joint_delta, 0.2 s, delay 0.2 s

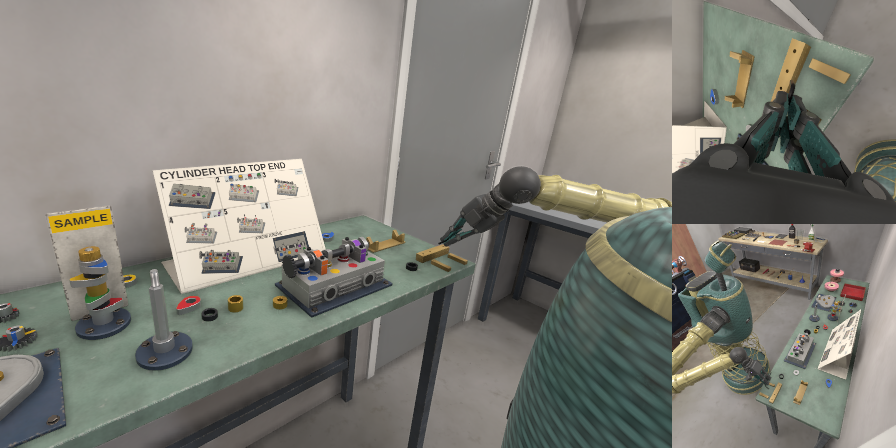R joints 140 93 52 138 71 71 135, 580 -416 89, 61 5 -79, -79 -4 -62, 3. Torso joints 534. Base. Camera 90 432 456, 71 -61 -35, -64 -77 5

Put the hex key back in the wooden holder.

R490542491513433508529497 B500500500
